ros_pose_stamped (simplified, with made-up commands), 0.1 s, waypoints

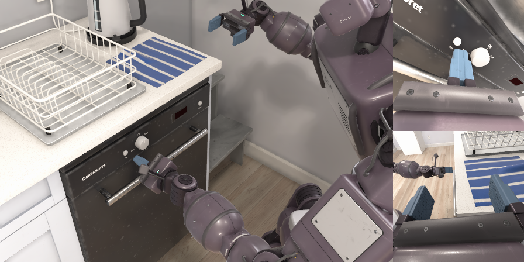R 403 -499 1003, 73 67 -7, 68 -73 12, 94. L 679 -155 771, 70 -71 -1, -61 -61 50, 0. Camera 580 743 1607, -6 -78 -63, -100 7 0
right_pose: {position: {x: 0.4031, y: -0.4989, z: 1.0032}, orientation: {x: -0.665, y: -0.306, z: -0.649, w: 0.209}}
right_gripper: {position: 0.0940}
left_pose: {position: {x: 0.6788, y: -0.1549, z: 0.7713}, orientation: {x: 0.703, y: -0.095, z: 0.559, w: 0.429}}
left_gripper: {position: 0.0000}

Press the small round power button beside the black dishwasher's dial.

right_pose: {position: {x: 0.4031, y: -0.4990, z: 1.0032}, orientation: {x: -0.665, y: -0.306, z: -0.649, w: 0.209}}
left_pose: {position: {x: 0.7062, y: -0.1805, z: 0.7714}, orientation: {x: 0.703, y: -0.095, z: 0.560, w: 0.429}}
left_gripper: {position: 0.0005}
